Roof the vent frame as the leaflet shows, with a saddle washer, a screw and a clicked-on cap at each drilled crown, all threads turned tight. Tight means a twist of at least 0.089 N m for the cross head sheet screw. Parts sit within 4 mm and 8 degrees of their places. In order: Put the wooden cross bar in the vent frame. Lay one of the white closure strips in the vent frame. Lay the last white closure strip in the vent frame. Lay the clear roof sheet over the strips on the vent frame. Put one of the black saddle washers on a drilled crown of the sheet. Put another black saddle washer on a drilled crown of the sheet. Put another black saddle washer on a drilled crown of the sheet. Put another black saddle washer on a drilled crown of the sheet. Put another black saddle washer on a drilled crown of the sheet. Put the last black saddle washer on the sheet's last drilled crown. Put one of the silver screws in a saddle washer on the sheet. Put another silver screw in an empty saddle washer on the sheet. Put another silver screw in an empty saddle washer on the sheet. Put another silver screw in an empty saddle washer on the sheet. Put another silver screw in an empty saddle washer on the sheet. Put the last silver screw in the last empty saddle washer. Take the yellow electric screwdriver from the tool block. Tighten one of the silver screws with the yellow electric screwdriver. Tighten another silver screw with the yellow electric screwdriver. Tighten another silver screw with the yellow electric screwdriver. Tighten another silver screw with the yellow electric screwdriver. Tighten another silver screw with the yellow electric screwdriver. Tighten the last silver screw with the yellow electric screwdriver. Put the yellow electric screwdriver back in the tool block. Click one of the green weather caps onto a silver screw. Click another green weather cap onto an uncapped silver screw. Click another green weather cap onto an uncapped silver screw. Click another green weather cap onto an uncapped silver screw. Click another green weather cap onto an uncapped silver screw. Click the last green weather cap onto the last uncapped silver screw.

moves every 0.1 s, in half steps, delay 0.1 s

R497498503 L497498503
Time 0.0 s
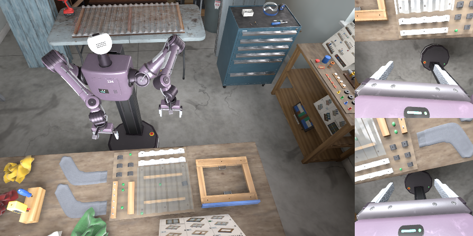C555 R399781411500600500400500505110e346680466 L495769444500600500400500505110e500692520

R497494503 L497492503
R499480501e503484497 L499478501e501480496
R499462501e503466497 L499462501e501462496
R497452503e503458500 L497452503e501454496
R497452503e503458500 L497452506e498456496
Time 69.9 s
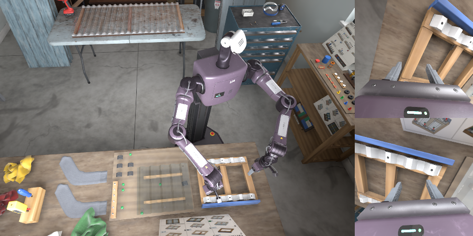C555 R557830347519598508410521463066e505741397 L625830374481598492409480463066e666740449

B486460474
B490470481
B494482488
B498493494
B499492494
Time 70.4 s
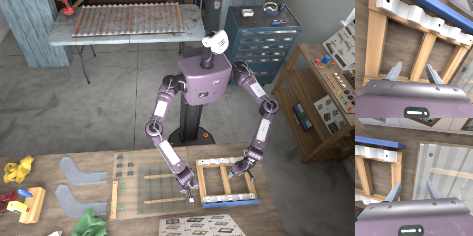C555 R527830347520598507407521470066e475741402 L597830370481598494407480470066e640740440

B498481488
B496468481
B495458473
R482502502 B494450468
B493446466
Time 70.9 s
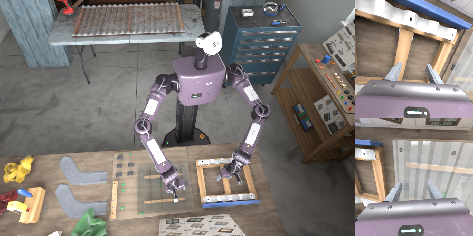C555 R502830346520598505405521477066e456741404 L573830364480598495405479477066e623740433

B493447467
B493451468
B494457472
B495465477
B497475484
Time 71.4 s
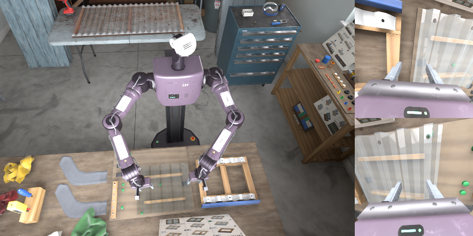C555 R456830349521598503403521488066e417741412 L529830358480598498403480488066e586740420

B499487492
hold
hold
hold
hold
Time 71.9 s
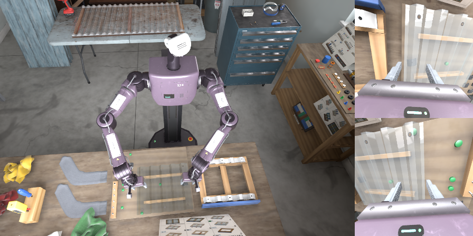C555 R449830350520598502403521490066e408741415 L522830357479598498403479490066e577740418

hold
hold
hold
hold
hold
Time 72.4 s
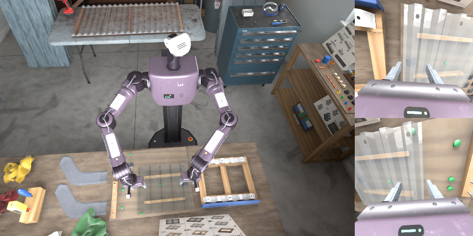C555 R448830350521598502403521490066e407741415 L521830358480598498403479490066e576740418

R502502504 L503502503
R502508504 L502508504
R504516504 L503518506
R506522505 L506522505
R506518505 L507518504
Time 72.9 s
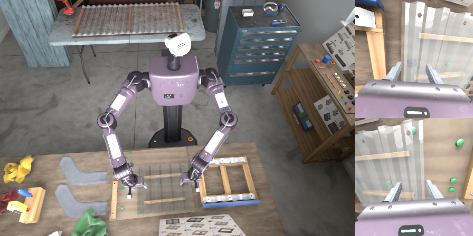C555 R449833350521598503403521490066e408742415 L522833358480598498403479490066e576741418

R506510503 L506512505
R503504503
L502500504
hold
hold
R499506504 L497506503
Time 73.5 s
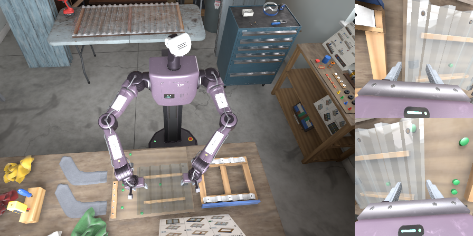C555 R449835350521598502403521490066e409744415 L522835358479598498403479490066e576743418

R497514506 L493514505
R497520506 L495520506
R497520503 L499522504
R500518503 L500520503
R502516504 L501516501
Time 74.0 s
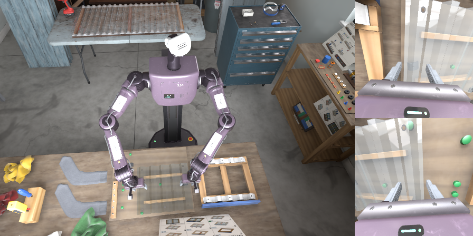C555 R448840351521598502403521490066e410746415 L521840358480598498403479490066e574745418

R502508504 L503508503
hold
L502498504
R502498504500500500460 L502498504500500500460
R502498504500500500460 L500498503500500500460
